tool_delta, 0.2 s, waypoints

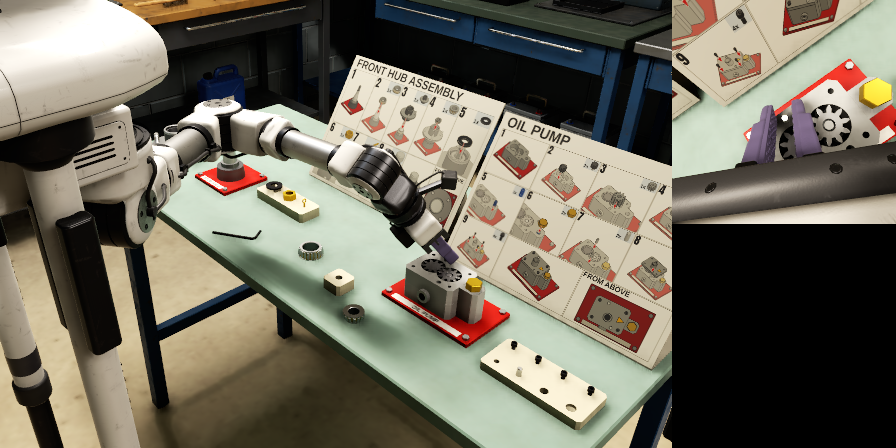R 198 630 968, 60 77 20, 31 0 -95, 17. Base. Camera 717, 0 51 86, 100 -1 0

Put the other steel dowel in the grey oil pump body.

R507502492500500500505 B500500500
